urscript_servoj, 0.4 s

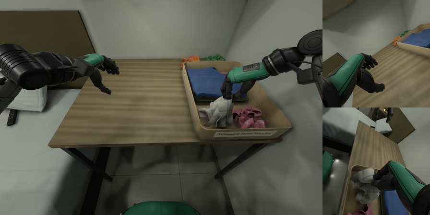R joints 37 44 -6 110 80 -99 -34, 466 -242 958, 0 -1 -100, 40 92 -1, 0, tips 16 39 126, 22 49 125, 8 50 126, -13 47 122, -28 49 109. L joints 33 55 -16 134 44 -70 41, 501 170 1009, 30 -23 -93, -93 16 -34, 64, tips 15 -8 124, 21 -86 125, 4 -86 125, -13 -87 122, -28 -89 109. Torso joints 224. Base. Head 0 40. Camera 148 0 1272, 66 0 -75, 0 -100 0
servoj([0.6478, 0.7722, -0.0995, 1.9180, 1.3996, -1.7208, -0.5959]) # right
rq_move(255) # right
set_thumb([0.016, 0.039, 0.126]) # right
set_index([0.022, 0.049, 0.125]) # right
set_middle([0.008, 0.050, 0.126]) # right
set_ring([-0.013, 0.047, 0.122]) # right
set_little([-0.028, 0.049, 0.109]) # right
servoj([0.5714, 0.9524, -0.2749, 2.3419, 0.7722, -1.2229, 0.7154]) # left
rq_move(86) # left
set_thumb([0.015, -0.008, 0.124]) # left
set_index([0.021, -0.086, 0.125]) # left
set_middle([0.004, -0.086, 0.125]) # left
set_ring([-0.013, -0.087, 0.122]) # left
set_little([-0.028, -0.089, 0.109]) # left
set_torso([0.224])
set_base([0.000, 0.000, 0.0000])
set_head([-0.0003, 0.7000])

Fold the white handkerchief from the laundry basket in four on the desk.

rq_move(254) # right
set_thumb([0.020, 0.081, 0.103]) # right
set_index([0.018, 0.027, 0.114]) # right
set_middle([0.005, 0.037, 0.119]) # right
rq_move(85) # left
set_thumb([0.015, -0.007, 0.124]) # left
set_little([-0.027, -0.088, 0.109]) # left
set_base([0.000, 0.000, -0.0001])
